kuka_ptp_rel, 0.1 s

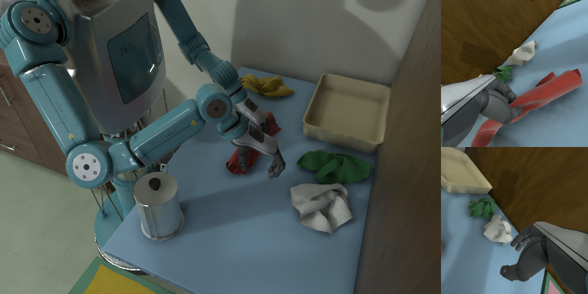R joints 42 25 -33 102 27 -84 25, 544 -166 972, 0 -1 -100, 98 21 0, 47, tips 15 16 124, 21 78 125, 4 78 125. L joints 24 13 -46 102 -3 -77 43, 466 63 850, 3 0 -100, -100 9 -3, 0, tips 16 -42 122, 21 -56 125, 4 -56 124. Torso joints 368. Base. Camera 661 -713 1582, -26 67 -70, 93 37 0

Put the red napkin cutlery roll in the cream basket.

; hold
